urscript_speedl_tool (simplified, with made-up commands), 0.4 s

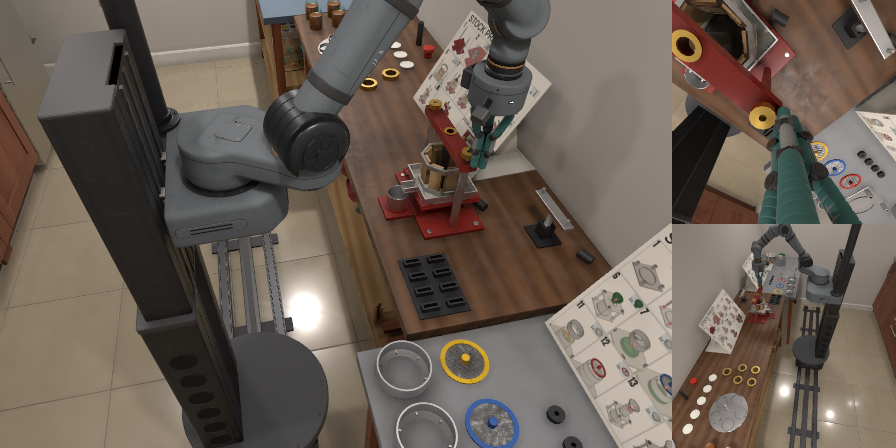R 282 623 774, -1 100 1, 98 1 19, 3. Base. Camera 1648, -1 72 69, 100 1 0

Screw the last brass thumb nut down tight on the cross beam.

speedl(in_tool([0.045, -0.074, 0.001, 0.00, 0.00, 0.00]), a=5)
rq_move(255)
set_base([0.000, 0.000, 0.000])
